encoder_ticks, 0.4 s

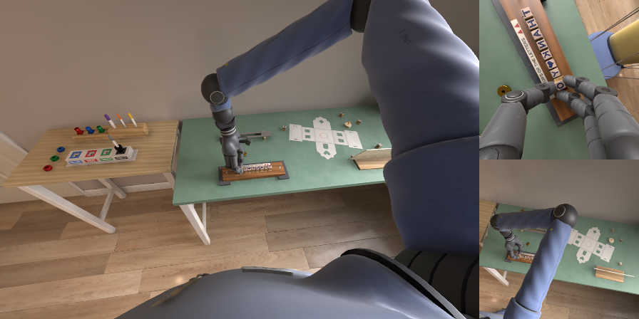R joints 105 18 -121 114 -71 16 30, 590 -71 851, -21 -18 -96, -86 50 10, 3, tips 0 -14 176, 15 16 178, -15 6 176. Torso joints 673. Base. Camera 132 -13 1483, 62 -8 -78, -14 -99 0
3247,2256,676,3343,1240,2227,2388,3,0,-14,176,15,16,178,-15,6,176,673,0,0,2048

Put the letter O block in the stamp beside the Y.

3243,2253,675,3339,1240,2225,2387,0,0,-10,175,15,6,174,-15,5,176,673,0,0,2048
